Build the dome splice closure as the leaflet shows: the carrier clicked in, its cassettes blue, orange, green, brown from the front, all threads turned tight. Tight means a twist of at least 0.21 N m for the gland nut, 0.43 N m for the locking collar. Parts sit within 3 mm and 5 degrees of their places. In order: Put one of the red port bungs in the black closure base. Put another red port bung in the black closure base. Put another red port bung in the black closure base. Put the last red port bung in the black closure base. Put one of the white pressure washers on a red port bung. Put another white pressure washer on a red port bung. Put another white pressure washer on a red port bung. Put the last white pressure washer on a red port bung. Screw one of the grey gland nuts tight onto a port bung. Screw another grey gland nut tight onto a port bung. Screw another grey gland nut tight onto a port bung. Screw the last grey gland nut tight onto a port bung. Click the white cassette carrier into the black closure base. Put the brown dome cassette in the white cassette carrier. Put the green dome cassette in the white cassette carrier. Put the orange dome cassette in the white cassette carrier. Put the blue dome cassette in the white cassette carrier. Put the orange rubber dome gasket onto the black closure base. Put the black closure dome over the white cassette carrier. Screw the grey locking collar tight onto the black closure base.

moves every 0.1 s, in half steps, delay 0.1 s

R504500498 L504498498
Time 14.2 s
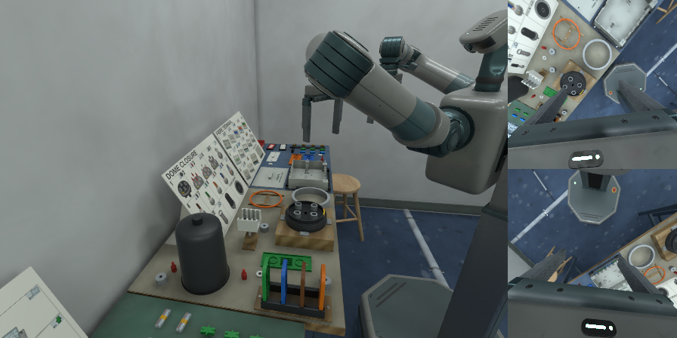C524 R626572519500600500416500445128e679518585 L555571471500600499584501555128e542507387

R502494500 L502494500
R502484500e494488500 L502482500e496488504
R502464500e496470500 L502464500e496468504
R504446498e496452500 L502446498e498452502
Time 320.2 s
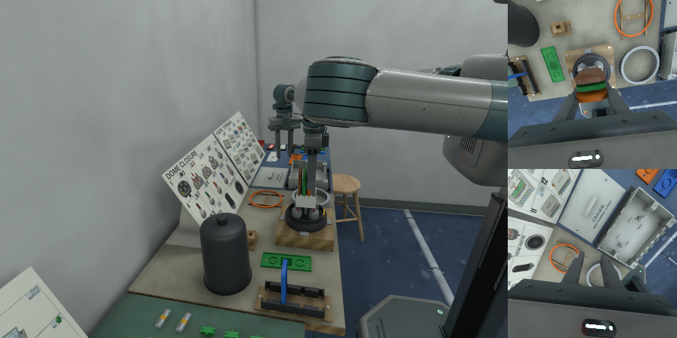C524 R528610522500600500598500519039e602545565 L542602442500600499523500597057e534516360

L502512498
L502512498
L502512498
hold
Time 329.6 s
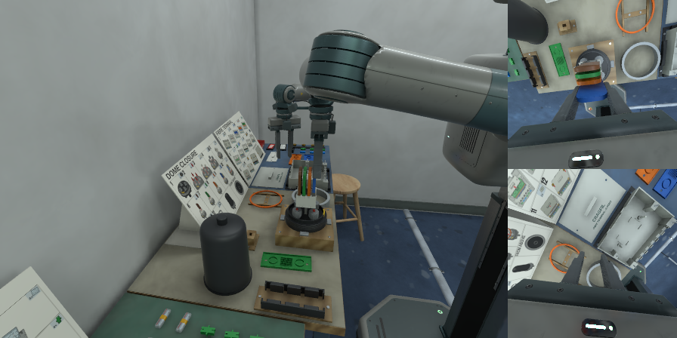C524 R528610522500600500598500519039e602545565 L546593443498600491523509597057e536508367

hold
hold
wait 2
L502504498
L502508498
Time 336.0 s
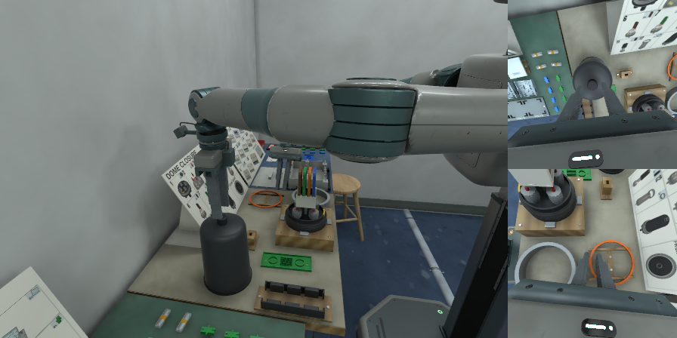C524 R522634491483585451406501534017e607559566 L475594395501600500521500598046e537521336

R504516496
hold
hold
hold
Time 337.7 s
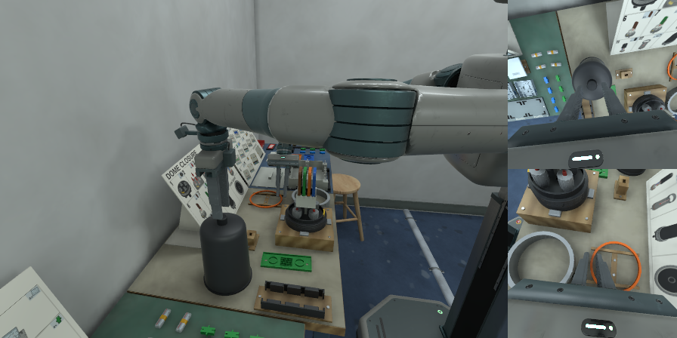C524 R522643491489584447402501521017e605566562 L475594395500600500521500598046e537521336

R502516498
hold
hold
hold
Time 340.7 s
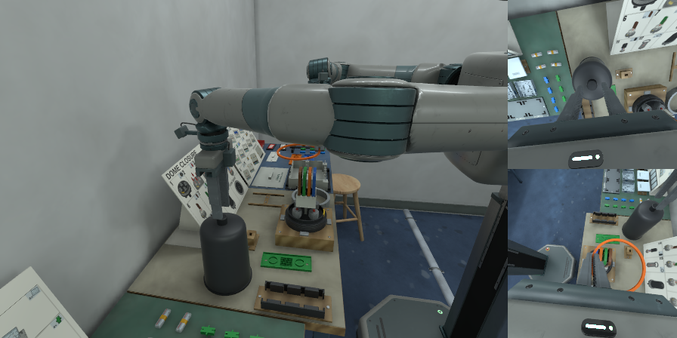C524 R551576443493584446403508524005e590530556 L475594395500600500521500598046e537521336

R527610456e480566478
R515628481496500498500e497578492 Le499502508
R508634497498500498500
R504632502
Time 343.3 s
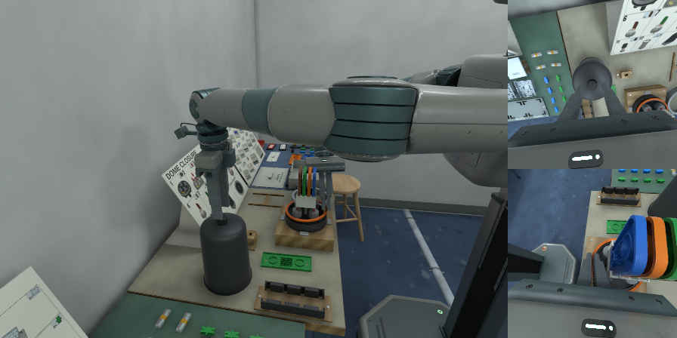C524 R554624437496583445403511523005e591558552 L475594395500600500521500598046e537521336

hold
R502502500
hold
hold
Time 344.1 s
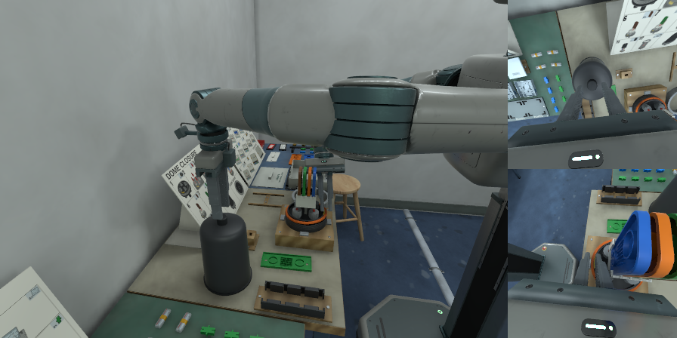C524 R554625437496583445403511523014e591559552 L475594395500600500521500598046e537521336

hold
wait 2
L504512500
L504526500
L504534498
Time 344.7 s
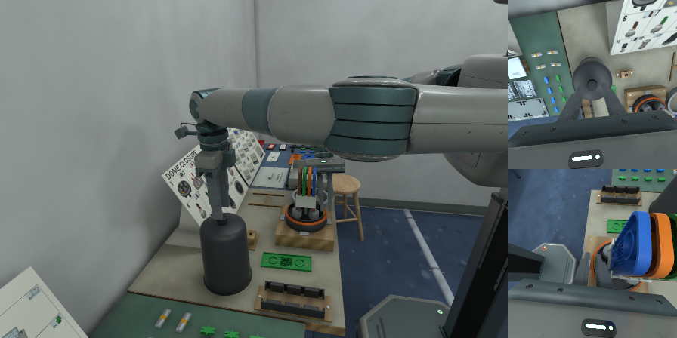C524 R554625437496583445403511523014e591559552 L475594395500600500521500598046e537521336

L504532498
L504522498
L504516500
L502506500
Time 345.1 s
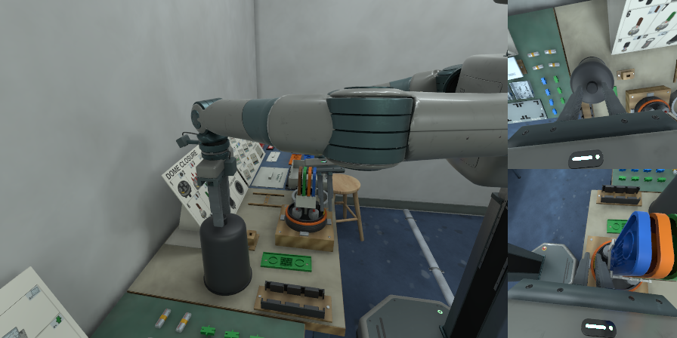C524 R554625437496583445403511523014e591559552 L476600395500600500521500598046e537524336

hold
hold
L502498500500500502468
hold
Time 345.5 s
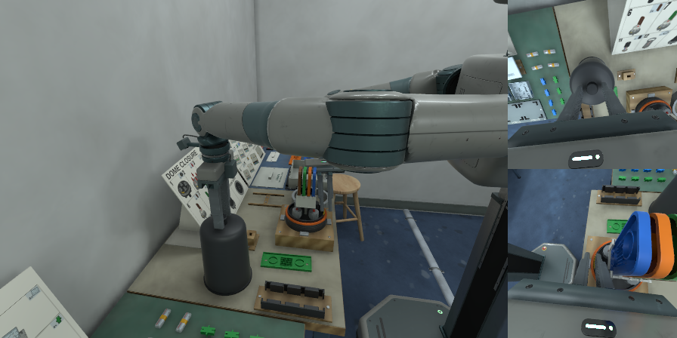C524 R554625437496583445403511523014e591559552 L476601395500600500521500598046e537524336

hold
L502498500500500500500
hold
hold
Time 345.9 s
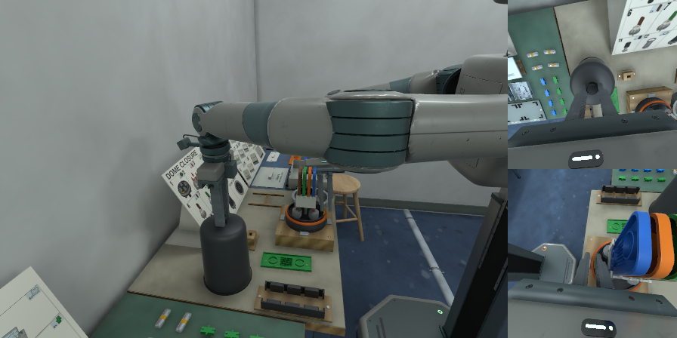C524 R554625437496583445403511523014e591559552 L476601395500600500521500598027e537524335

hold
R517484509502490502500 L506472502
R528470522504476502500 L512444507
R530460556506456504500 L525404518500500500500
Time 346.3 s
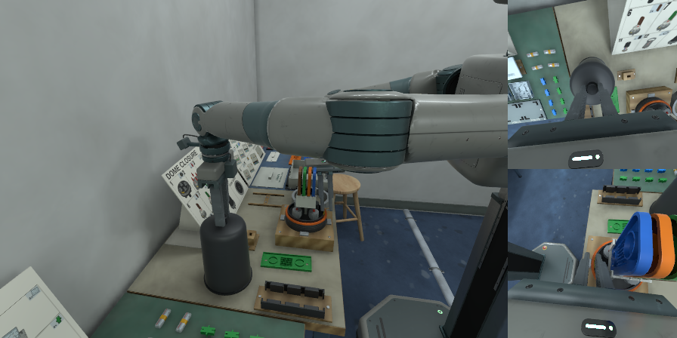C524 R555624438497583445403511521014e591559552 L476600395500600500521500598027e537524336

R519462592508438505500 L542380529
R499472616506428504500 L555370542500502498500
R480480627506422504540 L562372551e508430521
R464494628506420506540 L568378555e508430527
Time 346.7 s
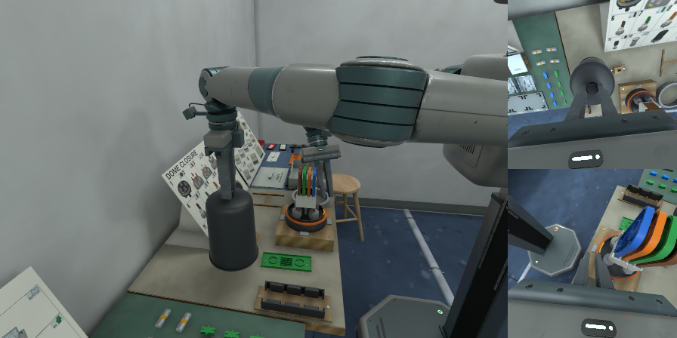C524 R557618455515586451402507482016e595551558 L483579401501600500522500598027e538512336

R454502627505420508540 L572380558500500498500
R448512624505420508540 L576384558500500496500
R444520622503420508540 L580386560
R443532618503420508536 L581390562
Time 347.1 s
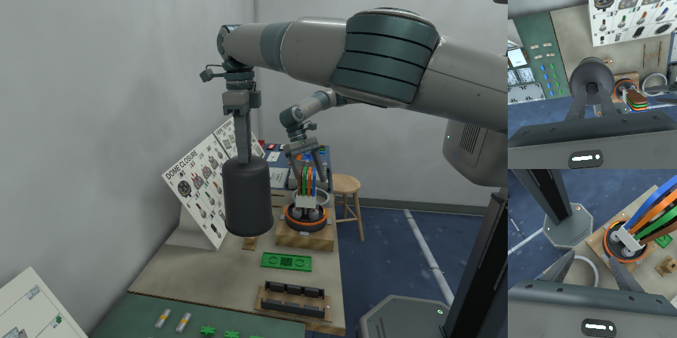C524 R550619474529588462417504445096e593550557 L493562409502600500522500598027e540503339

R443544612503422510500 L583392565498500498500
R451558594503428510500 L587396569e516436551
R462568575503436508500 L589400571e518436556
R476566548502452506500 L595406573500502498500e520440558
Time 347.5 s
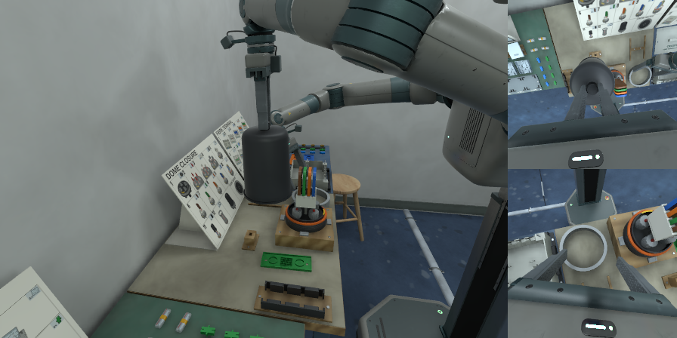C524 R540628493539590478451500413122e586552550 L509542422503600499522500598027e543490347

R490554525502468504500 L598414576e519446560
R497534508502482504500 L602432580e517454564
L604458582500500498500e513466563
L594510575e502490554
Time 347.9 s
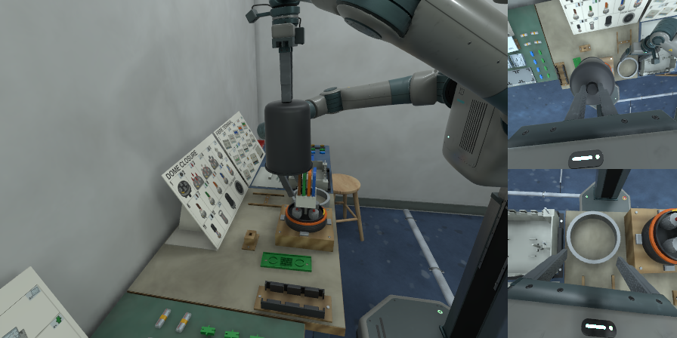C524 R538635496540590484465499406122e584555546 L525530436504600499523500597027e546481357

L580562560500500496500e489518539
R500500500 L551608536e476544520
L527632516e467564508
L510642501e464574499
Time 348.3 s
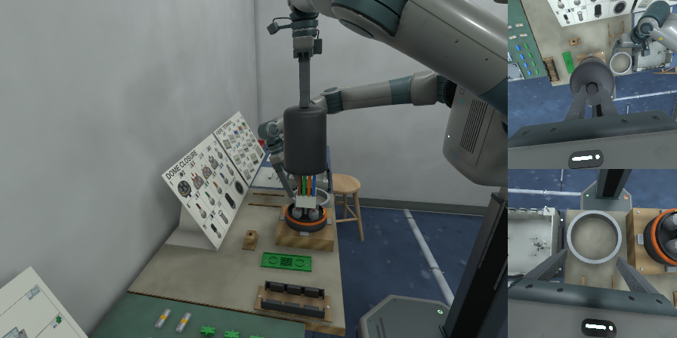C524 R538635496540591485465499406122e584555546 L535541444505600499523500597027e545483361

L504642496500500498500e466578497
L502632496e470574500
L504616498e476566502
L502590498e482552503
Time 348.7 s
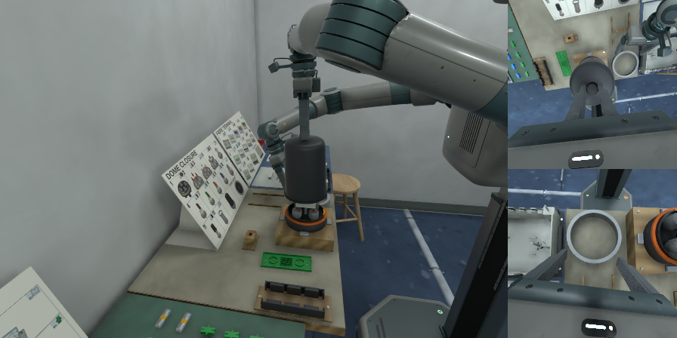C524 R538636496540591485465500406122e584555546 L536565444505600499523500597027e540494361

L502566498e486542503
L502538496e492526503
hold
hold
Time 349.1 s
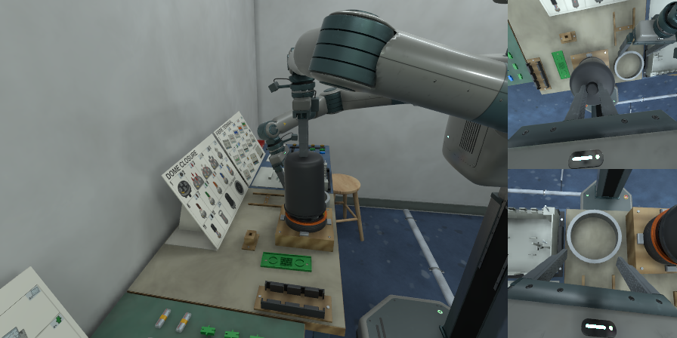C524 R538635496540591485465500406122e584555546 L536576444506600499523500597027e538501361

hold
L502496498
hold
L502498498
L502502498
L504506498
L504508498
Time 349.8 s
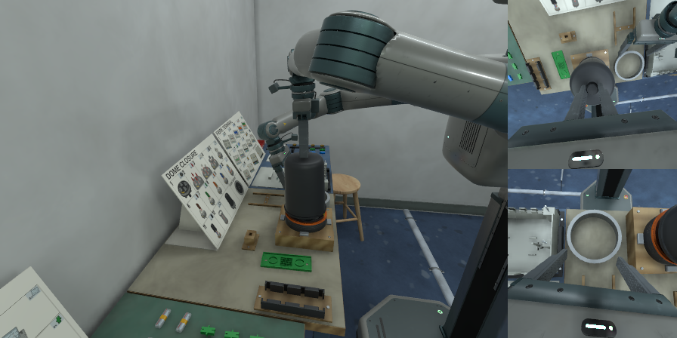C524 R538635496540591485465500406122e584555546 L536577444506600499523500597027e538502361

L506506496
L508504497
L510500497
L510500497
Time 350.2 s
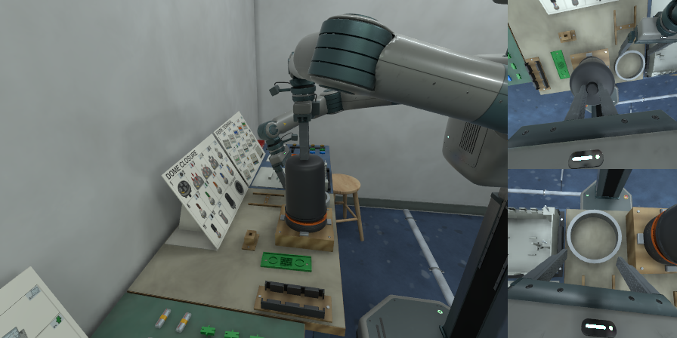C524 R538635496540591485465500406122e584555546 L536579444506600499523500597027e537503360

L510500497502502502500
L512502495502502504500
L514504495502500504500
L512504495502500504500
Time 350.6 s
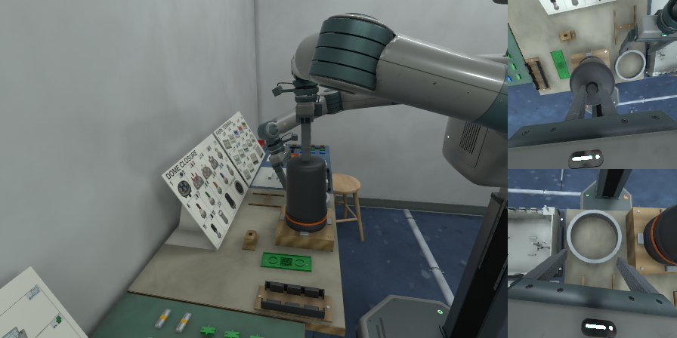C524 R538635496540591485465500406122e584555546 L538579444504600499524500597027e537502360

L510504497502500504500
L508504497
L504504498502500502500
hold
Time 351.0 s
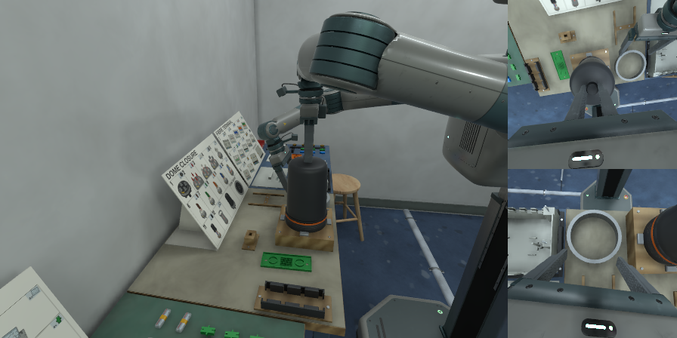C524 R538635496540591485465500406122e584555546 L539581443501600500523500597027e537502359

hold
hold
L502502500500500502523
hold
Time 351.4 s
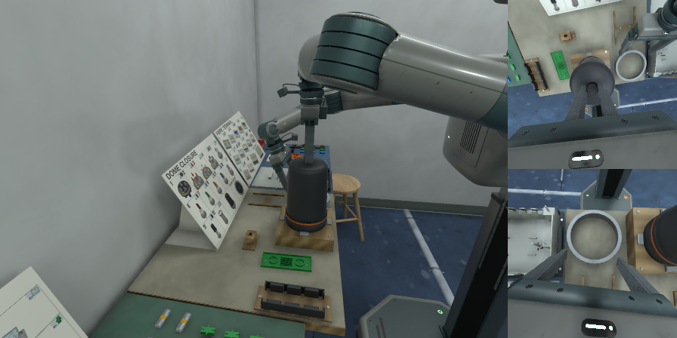C524 R538635496540591485465500406122e584555546 L539581443501600500523500597027e537502359

hold
hold
hold
hold
hold
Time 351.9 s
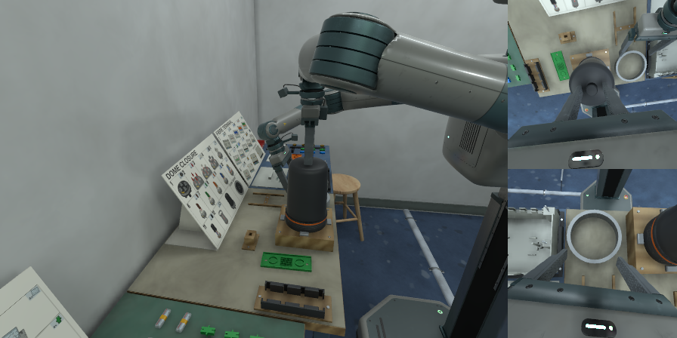C524 R538635496540591485465500406122e584555546 L539581443500600500523500597050e537502360

L502482498500498500500
L504464500500494498500
L513444511500470496500
L526438524501444492500e514458525
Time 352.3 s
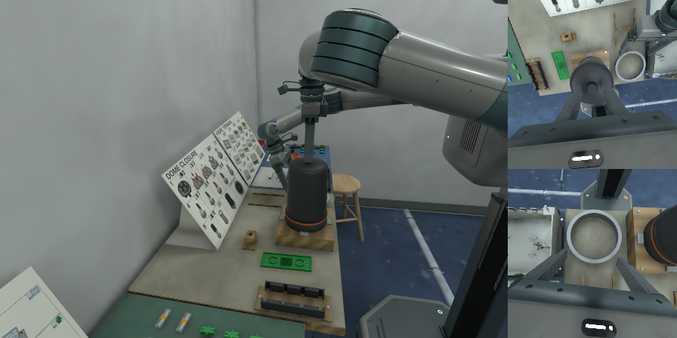C524 R538636496540591485465500406122e584555546 L539578444500600500521500598050e538501359

L541454543501424490500e513462543
L552480560501416488500e510474555
R502498498 L559510571503414486500e506490559
L559528571505414486500
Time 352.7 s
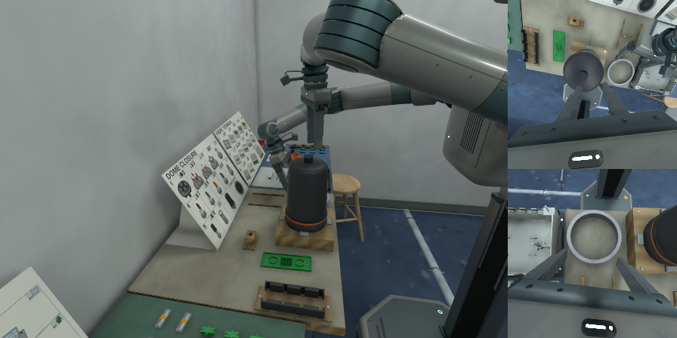C524 R538635496540591485465500406122e584555546 L546572451506600501479500598050e540495365

L555540568507412488500
L551546564507412490500
L549554562509414491500
L546558560511414491540
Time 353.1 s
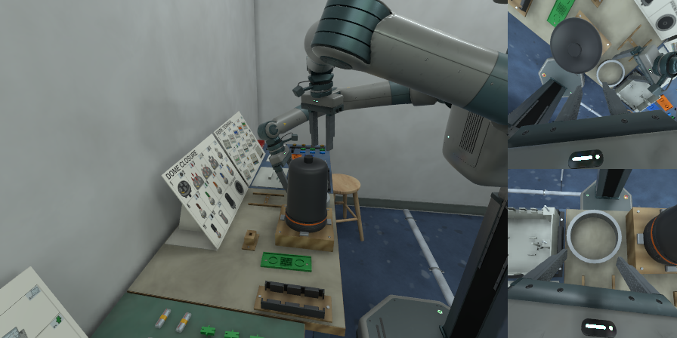C524 R538635496540591485465500406122e584555546 L554578463510599508434500575050e541494374

L544564558513414493540e505502539
L538566553514412495540
L536570549514414495533
L533572547514414497500
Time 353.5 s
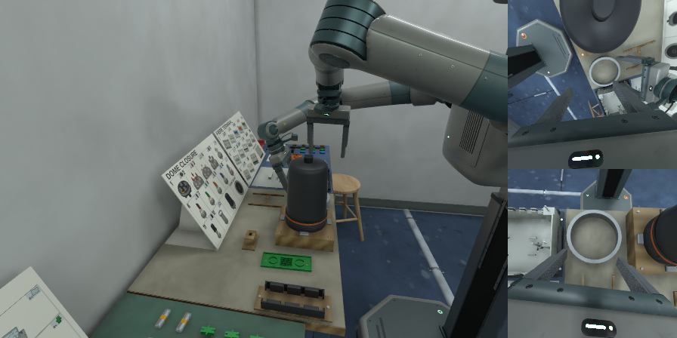C524 R538635496540591485465500406122e584555546 L561590473507598519406500534114e542494381

L527572540514416499500
L523572536514418501500
L520574530514420501500e509528565
L518574527512422503500e490578555
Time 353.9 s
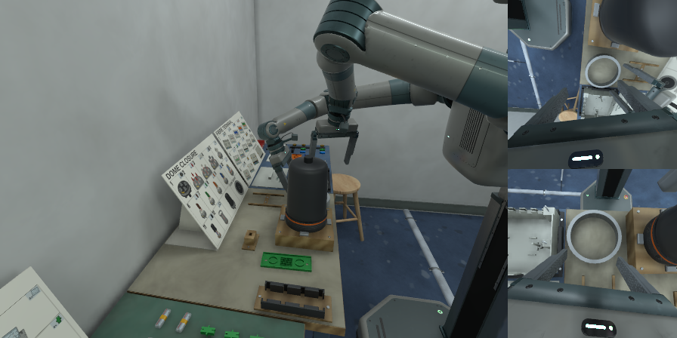C524 R538635496540591485465500406122e584555546 L565602480496596527401499486122e546492392

L514578523512420503500e480610551
L510582521512416507500
L507586515513414509500
L505588510511414511500
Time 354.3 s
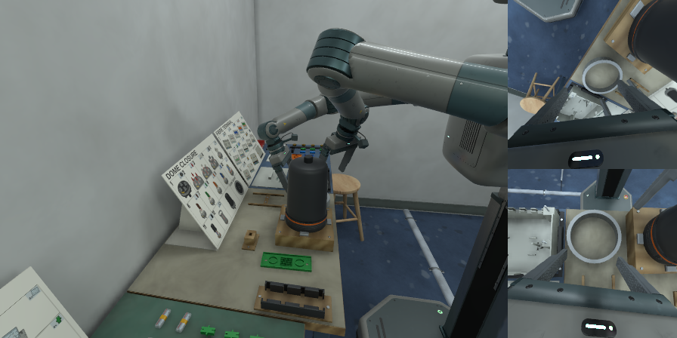C524 R538635496540591485465500406122e584555546 L567616484481594527418500443122e544506402

L504584506509418511500e515612569
L500576500507424511500e514620555
L500564496505440508500e511610537
L498548494504460506500e508590521
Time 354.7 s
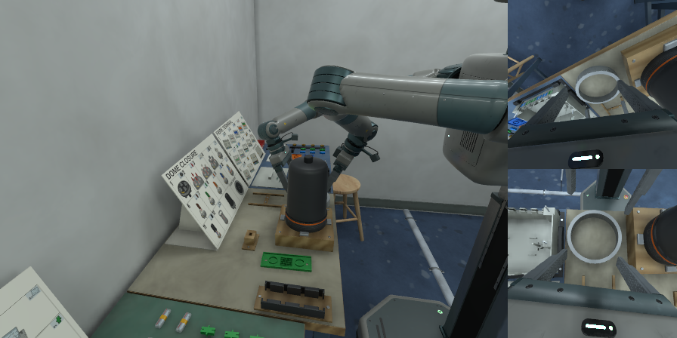C524 R538635496540591485465500406122e584555546 L568630486465592519452499412122e546524414

Re498500498 L498530496504478504500e501558508
L500514496e502532502
Le500510500
hold
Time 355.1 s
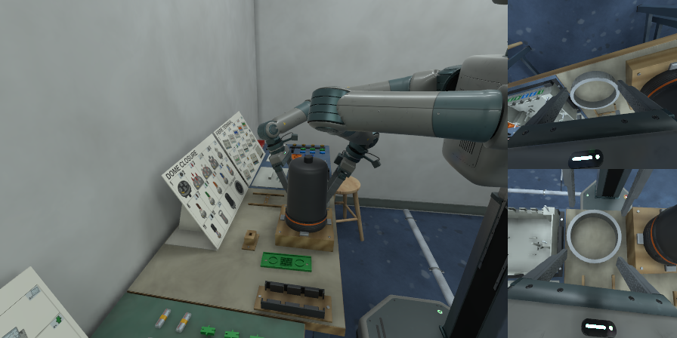C524 R538635496539591485465500406122e584554546 L567635485460591515465500406122e547536416

hold
hold
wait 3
L500498496
hold
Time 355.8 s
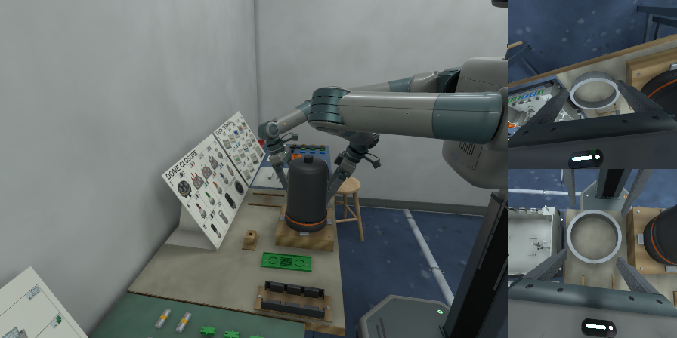C524 R538635496540591485465500406122e584555547 L567636485460591515465500406122e547536417

hold
hold
R502516500500508500500 L498518494500508500500
R504536502500514500500 L497536488500514500500
R504550502502514500500 L497550488e491548481
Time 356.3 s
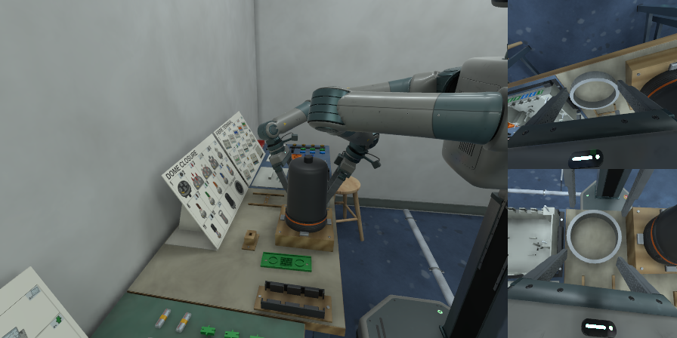C524 R538637496539591484463500407122e585557547 L567637485461591516463500407122e547537415

R504548500 L499548492500508500500e494568479
R502536498 L500538496e495564482
R502524498 L500526498e499542490
R502514498
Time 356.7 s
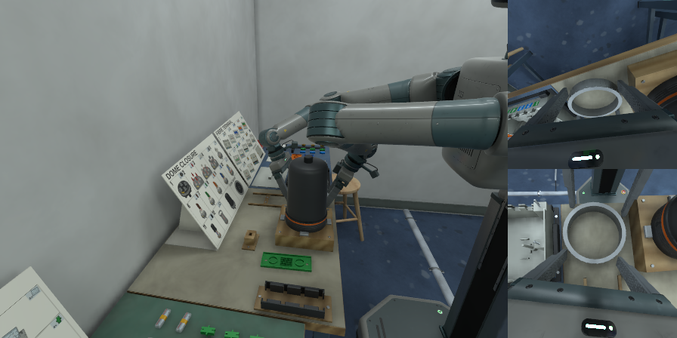C524 R538644497539591483459500409122e585560546 L567644484462591517459500409122e546545413

L502504498
hold
hold
R500498496500500500473 L502498498500500500473
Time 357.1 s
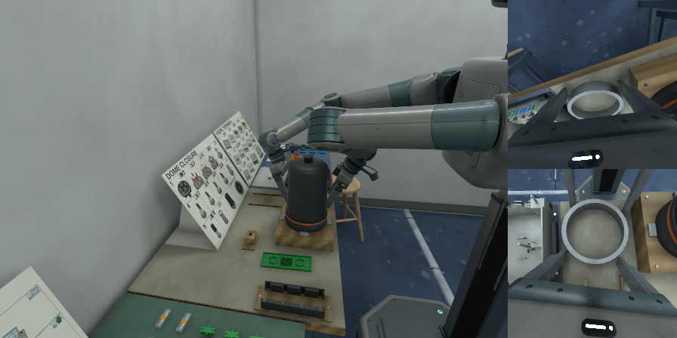C524 R538646497539591483459500409122e585561546 L566646484462591518458500409122e546547413

hold
hold
R511500489498500498500
L488496503
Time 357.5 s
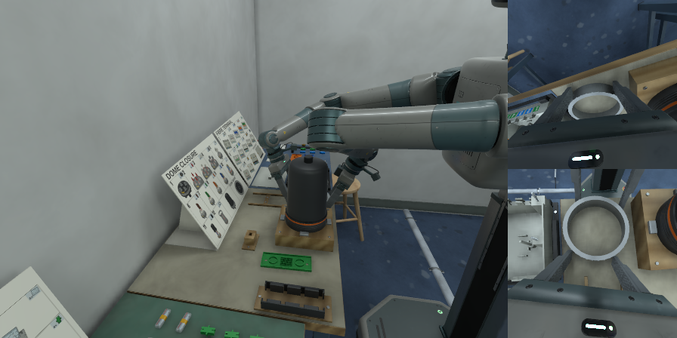C524 R537646498537591483459500409098e585560546 L568646483463591517458500409099e546547413

hold
R513500491498500496496 L488496503502500504495
hold
hold
hold
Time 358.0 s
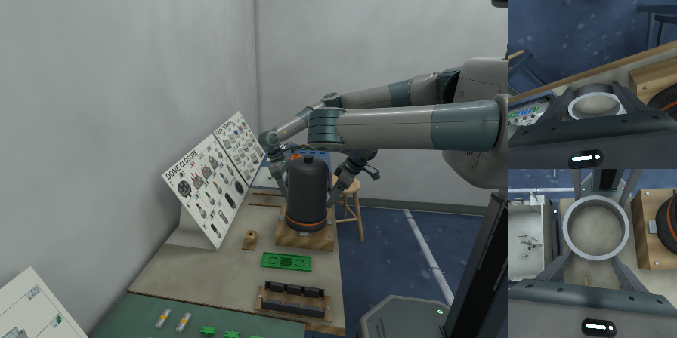C524 R537646498537591483458500409096e585560546 L568646483463592516459500409098e546547413

hold
R513474491 L488472503
R513446491 L488444503
R513410491 L486408503
R515390491 L488386503e489420489
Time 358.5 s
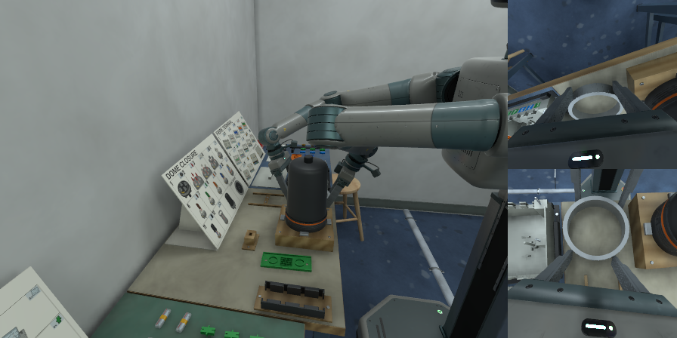C524 R537641498537591483458500409096e585559547 L568642483463592516459500409098e546545413

R515378491e499466510 L488372505e491408487
R515372491498500496500e499440512 L488368505e493404483
R515372493496502496500e499436512 L488368503504504504500e496410480
R515370493496504496500e501426512 L486366501504506504500e496408472
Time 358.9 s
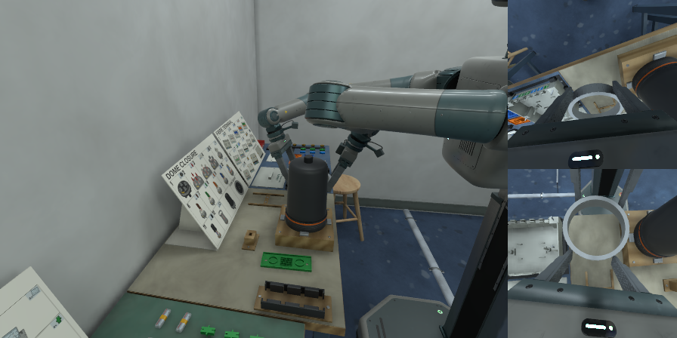C524 R537621498537592484458500409096e586551550 L568622483463592516459499409098e544531411

R515372491496508496500 L484366495504510504500
R515390489496508496500 L485384493504510504500
R515430487 L484426495
R515468489 L486464501
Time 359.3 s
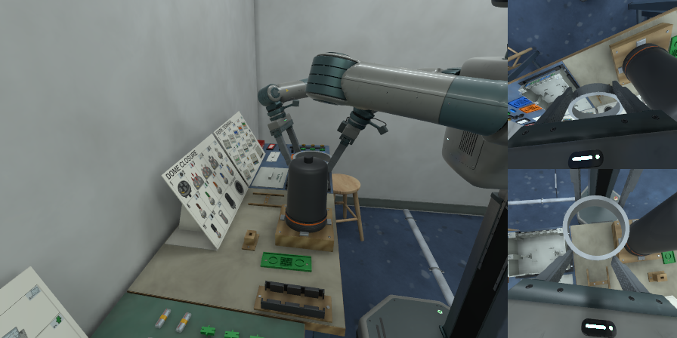C524 R537601498535592482454500411096e587538552 L568602482464592517455499411098e544516406

L488488505
hold
hold
R502498496500500500500 L502498496500500500500
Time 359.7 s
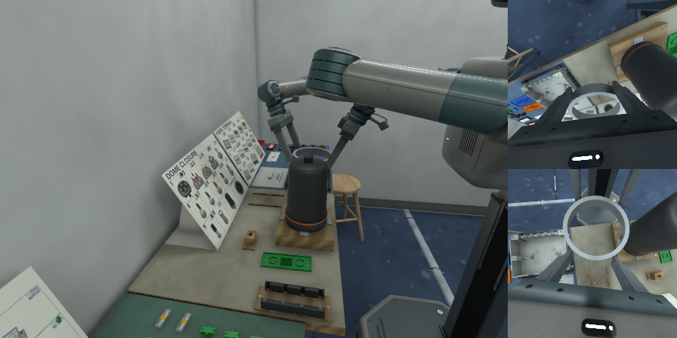C524 R537599498536592481453500412096e587536553 L568600481464592517454499411098e544514405

hold
hold
hold
hold
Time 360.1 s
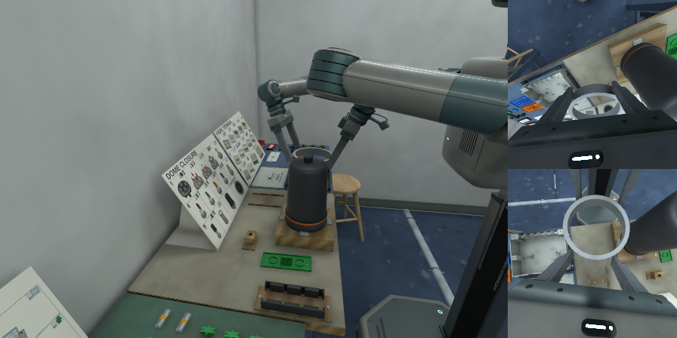C524 R537599498535592482453500412094e587536553 L568600481465592517455499411094e544514405

R513498493498500496500 L492496505504502504500
R521498490496500494500 L485494507508504507500
R521500488 L483494509
hold
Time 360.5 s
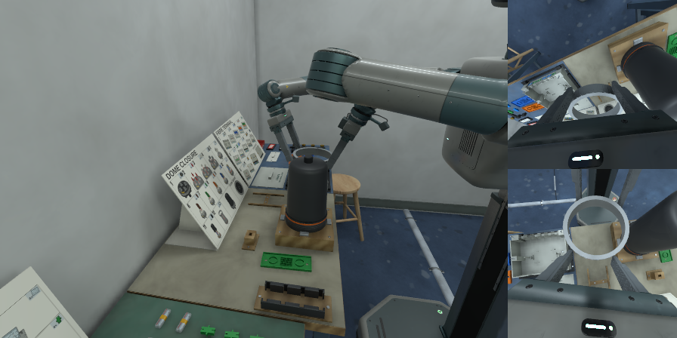C524 R537599498536592481453500412095e587536553 L568600481464592518453499412095e544514405

hold
hold
R517476487 L483470509
R519450487 L483444507
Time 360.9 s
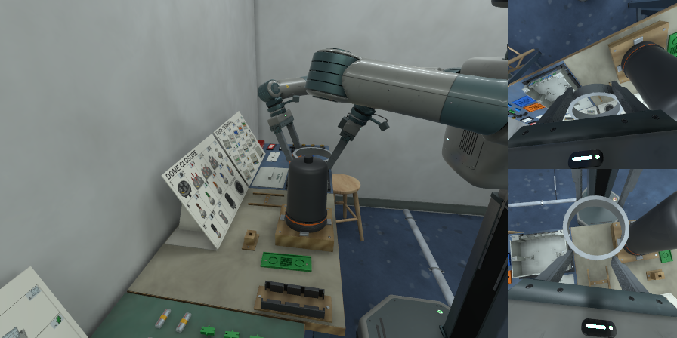C524 R537599498535592482453500412095e587536553 L568600481465592518453500412095e543514404

R517414487496502494500e498460496 L481408507506502506500e503474486
R517396483496504494500e498434494 L482390501506504506500e505432466
R512388469496508494500e493426485 L475382482506508506500
R508392448496510494500e486432475 L467384459506512506500
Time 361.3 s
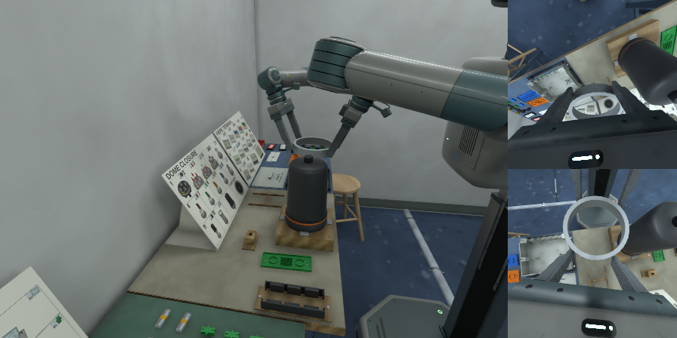C524 R537585498535592481452501412095e587530553 L568586481465592519452499412095e544509402

R502406422494512494500 L461400433506514506500
R495422403494514494500 L453416412506514504500
R491442387494514494500 L450436398506516504500
R489458381494514496500 L446450392506516504500
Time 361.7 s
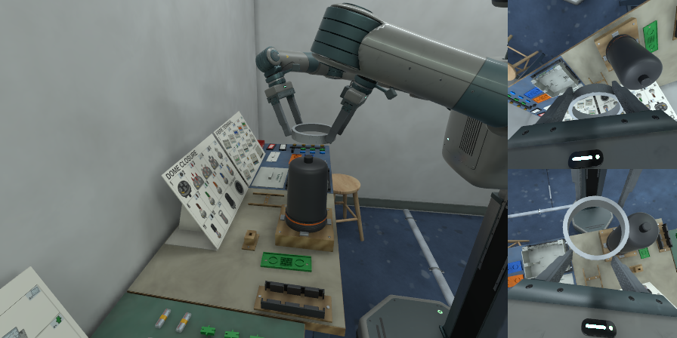C524 R535570488534592479445501416095e584519548 L564571468466592521445500416095e543497386

R490472375494514496500 L447466386506514506500e486502338
R490484373494512496500 L449480386506514506500e493514335
R490504373494512496500e453502428 L449500386506514506500e497532335
R491526377494512496500e457514432 L450520392506514504500e500552342
